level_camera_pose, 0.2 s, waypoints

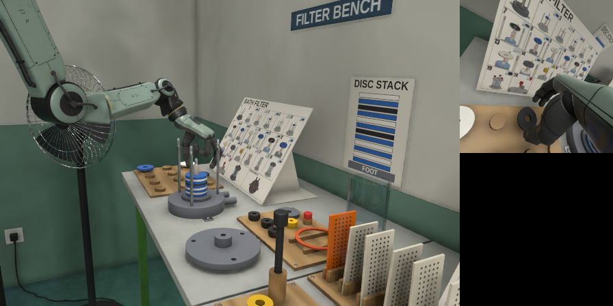R -93 298 1126, 0 100 0, 99 0 -14, 62, tips 19 15 149, 31 96 150, 8 97 150, -14 48 79. Base. Camera 353, 0 23 97, 100 -1 0
R477575531500600500599500486062t500500500i500500500m500500500r500500500 B500500500

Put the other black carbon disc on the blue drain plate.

R477577531500600500599500486062m500501501r500500499
